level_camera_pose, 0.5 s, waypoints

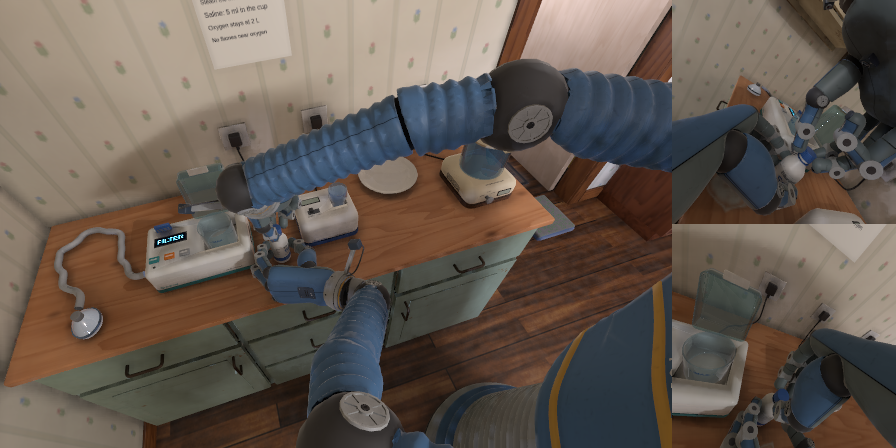R -185 660 536, 1 100 0, 8 0 100, 20, tips 27 52 197, 42 98 200, 11 96 199, -18 65 105. L -184 735 523, -35 36 87, 93 1 37, 41, tips 26 -40 198, 41 -107 200, 11 -107 199, -19 -69 90. Camera 1590, -3 77 63, 100 4 0
R454665384501600500508500600020t500500500i500500500m500500500r500500500 L454684381465536587593501537041t500500500i500500500m500500500r500500500

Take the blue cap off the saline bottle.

R454665384501600500508500600001t502522493i498489496m500490495r500500496 L454684381467535587593500536026t501483496i499510498m500508497
